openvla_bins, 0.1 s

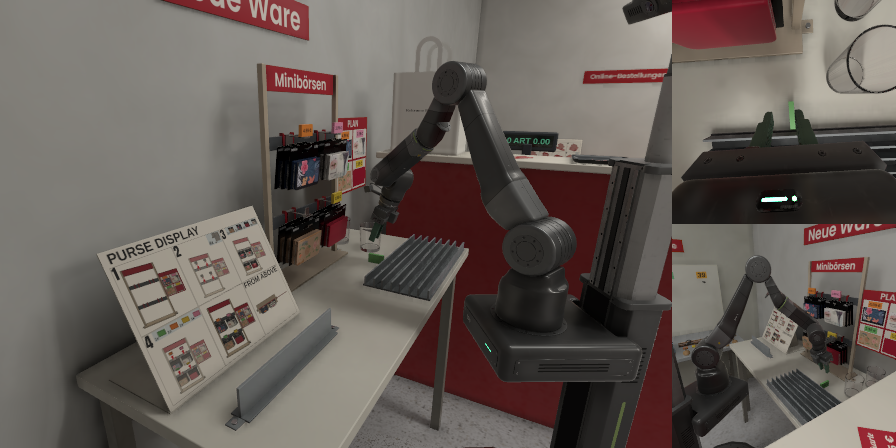R 135 42 1350, -31 85 42, 46 -25 85, 30. Base. Camera 524, 1 -96 -29

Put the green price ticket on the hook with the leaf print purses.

132 134 130 127 128 124 70 128 128 128
